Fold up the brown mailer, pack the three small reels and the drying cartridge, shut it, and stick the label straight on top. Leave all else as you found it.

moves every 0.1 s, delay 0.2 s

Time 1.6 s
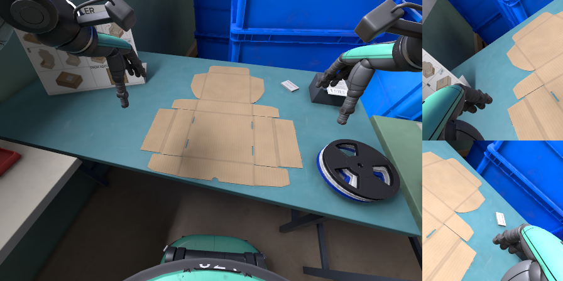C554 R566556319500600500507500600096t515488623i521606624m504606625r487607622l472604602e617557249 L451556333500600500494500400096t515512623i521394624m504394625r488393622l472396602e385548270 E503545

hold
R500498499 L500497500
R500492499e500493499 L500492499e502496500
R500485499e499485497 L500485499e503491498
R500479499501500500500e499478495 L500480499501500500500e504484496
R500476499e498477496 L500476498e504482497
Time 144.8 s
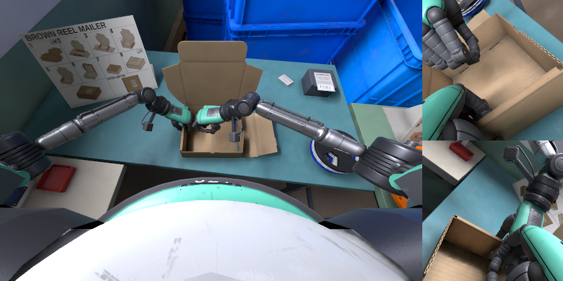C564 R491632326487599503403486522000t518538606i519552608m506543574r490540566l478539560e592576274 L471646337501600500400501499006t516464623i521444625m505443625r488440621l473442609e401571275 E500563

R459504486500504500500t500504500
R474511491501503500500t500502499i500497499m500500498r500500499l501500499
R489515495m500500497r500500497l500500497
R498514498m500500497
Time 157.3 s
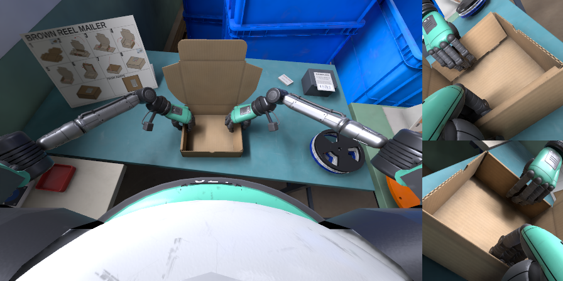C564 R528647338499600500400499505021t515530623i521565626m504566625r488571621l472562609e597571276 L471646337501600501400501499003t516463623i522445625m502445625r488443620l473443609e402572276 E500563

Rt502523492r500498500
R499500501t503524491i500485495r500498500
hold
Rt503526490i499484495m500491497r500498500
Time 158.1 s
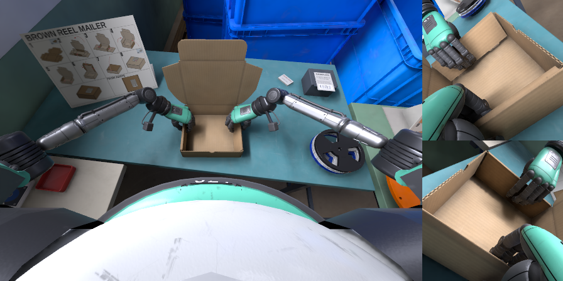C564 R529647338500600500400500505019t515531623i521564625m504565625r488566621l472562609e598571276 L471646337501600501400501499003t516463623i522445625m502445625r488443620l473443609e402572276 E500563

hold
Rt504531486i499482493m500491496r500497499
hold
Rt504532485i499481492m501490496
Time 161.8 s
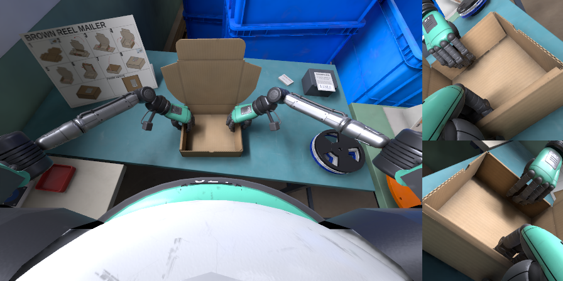C564 R529646337500600500400500504013t515534622i520562625m504563625r487563621l471561609e598570275 L471645337501600501400501499004t516464623i523445625m503445625r488443620l473444609e402572275 E500563

Rt500507498i500495498m501498499l500500501 L500498500t500501500i500498500m500498500r500497500l500497500
Rt500506499i499496499m500498499r500500501 L500485499t500503500i500496500m500496500r500496500l500496500
Rt500505499l500501500 L500471499499499501500t500509500i500489500m500489499r500489501l499490500
Rt500507499i499494499m500496499l501497499 L500461499t500511500i499488500r500493501l499488500
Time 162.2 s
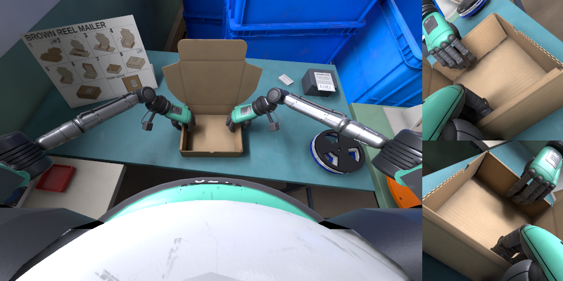C564 R529647337499600500400499505016t516532623i522562625m504563625r487563621l471561609e598570275 L471645337501600501400501499010t516467624i522442625m502442626r488441620l473440609e402571275 E500563

Ri500494499r500499500 L500459500500500500500t500507501i499491500m500491500r500493501l500491500
Rr500498499l501499500 L500473501m502496500r500497500l500495500
L500491500r500497500
Rt500507498m500497499
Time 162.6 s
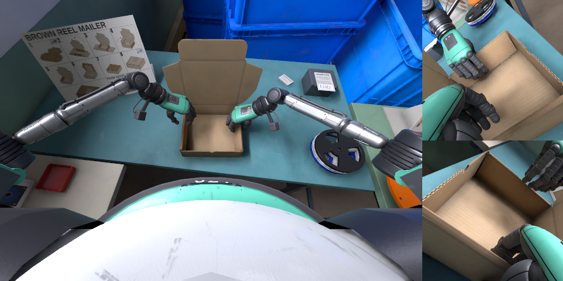C564 R529647338499600500400499505016t515531624i521562625m504563625r487563622l472560609e598570275 L471629337500600501400500499031t515476624i521431625m502431625r487432621l472429609e397567275 E500563

Rl500499500
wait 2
L501499499
Rr501500500
hold
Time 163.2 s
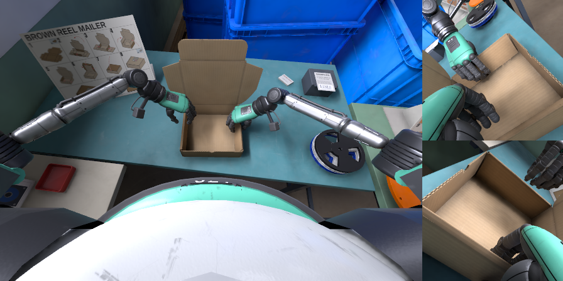C564 R529647337499600500400499505016t515531624i522562625m504563625r487563621l472560609e598570275 L471628337501600500400501499031t515476625i521430625m504430625r487430621l472427609e396566275 E500563

hold
L521499492500497499500t500493499i500505500m500504500r500504500l500505500
L543499485500495497500
L553499482500494496500t500494500i500505500m500504500r500504500l500505500
L552499483501494497500t500497500i500505500m500504500r500504500l500505500
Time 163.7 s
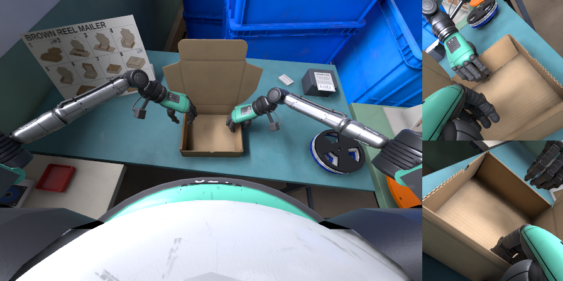C564 R529647337499600500400499505016t515531624i522562625m504563625r488563621l472560609e598570275 L472628336501600500400501498031t515476625i521430625m504430625r487430621l472427609e397566275 E500563

L551499482501494497500t499498500i500505500m500504500r500504500l500505500e517511506
L551498482501494496500t499497500i500505500m500504500r500504500l500505500
L551498483501494496500t500496500i500505500m500504500r500504500l500505500
L551499482501494496500i500505500m500504500r500504500l500505500
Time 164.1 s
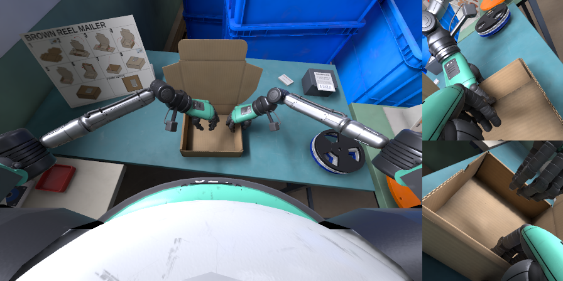C564 R529647337499600500400499505016t515532624i522562625m504563625r488563621l472560609e598570275 L497628328506600501401506488017t515469624i521438625m504436625r487436621l472435609e404572277 E500563

L551498483501494496500t500496500i500505500m500504500r500504500l500505500
L548500483500494497500t500496500i500506500m500504500r500504500l500505500
L535507488500495498500t500496500i500506500m500504500r500504500l500505500
L520513493501497498500t500496500m500504500r500504500l500504500
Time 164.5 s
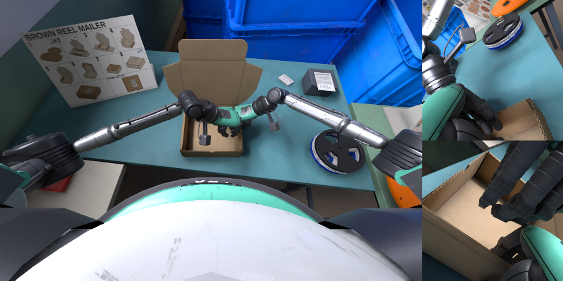C564 R529647337499600500400499505016t515532624i522562625m504563625r488563621l472560609e598570275 L519627320511599502403511479008t515465624i521444626m504441625r487441621l472441609e415579279 E500563

L508514497t500496500m500505500r500504500
L500513498t500496500m500505500r500504500
L497514499t500496499i500505499m500500499r500507500l500504500
L496517500t502486494i499512495m500502498r500506500l500505500
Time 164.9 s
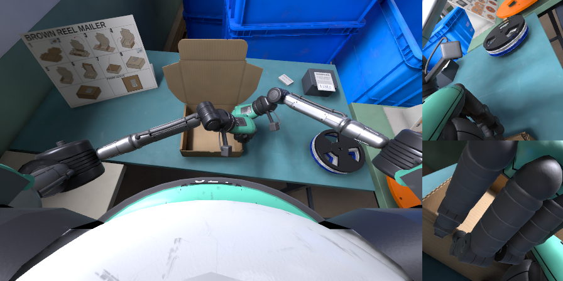C564 R529647338499600500400499505016t515531624i521561625m504562625r488563621l472560609e598570275 L530631317514599503404514475000t515461624i521449626m504446625r487445621l472446609e423583277 E500563

L496517501t501493497i499510497m500500499r500505500
Rt501508498m500499500r499500500l500499500 Lt501498499i499506498m500501500
hold
Rt502508498
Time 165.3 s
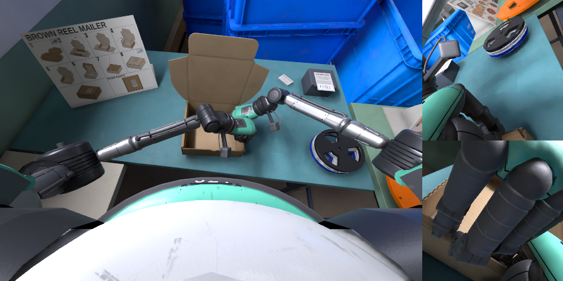C564 R530647338500600500400500505015t515531624i521560625m504561624r488563621l472559609e598570276 L530632317515599504404516475000t515456623i522449626m504445625r487452622l472450609e423584277 E500563

Rt502512497i500495499m500499500r500499500l500499500 L496513502
Rt504525491i499489496m500496499r500497499 L496500502
R498502501t506537482i499482492m500492497r501496499l501498499 L497487502
Rt506536482i499481491r501496499 L499485502
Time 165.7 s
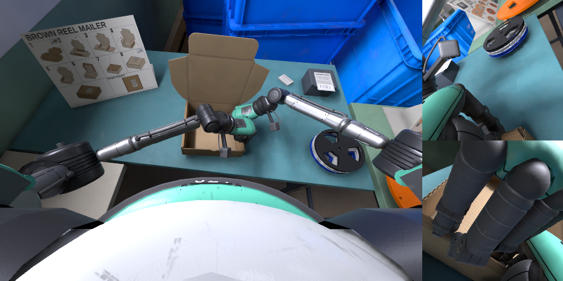C564 R530647338500600500400500505015t515531624i521559625m504561624r487563621l472558609e598570276 L530632317515599504404515475000t514455622i521450626m504444625r487453621l472452609e423584277 E500563

R499502500i498479491m501489496l501496499 L499492500t503495499m500501500r500496500l500496500
Rt503530485i497477490r500497499l500498500 L499498499t503494498i499504498m500502499
R500502499r500497499 Lt503493498l500496500
R500503500r500497499l500498499 Lt503492498i499505498m500502499
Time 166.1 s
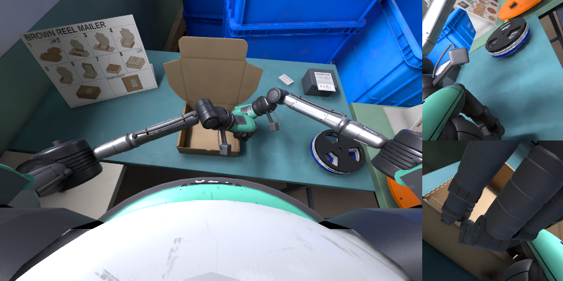C564 R529647337499600500400499505006t517539622i522560625m504560624r488560621l473558609e598571275 L529628317513599503404514475000t513457623i521451625m504446625r487453621l472451609e422583277 E500563

Lt504491497i499505498m500502499
Lt504493498i500504498
Lt503500500i501500500m500501500
R500503501
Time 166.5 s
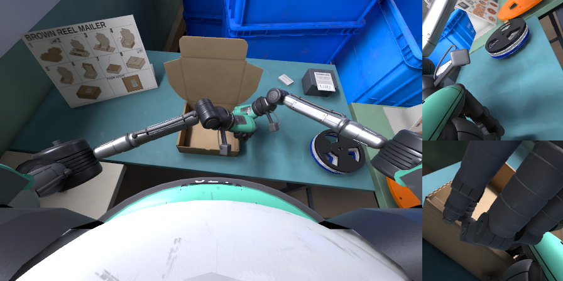C564 R529648337499600500400499504005t515539622i518558625m504558625r488558620l472556609e597571275 L529627317513599504404514475000t512457623i521451625m504447625r487449621l472447609e422583278 E500563

hold
Lt502499499
L499500501500501500500i500499500
L495502502500504500500
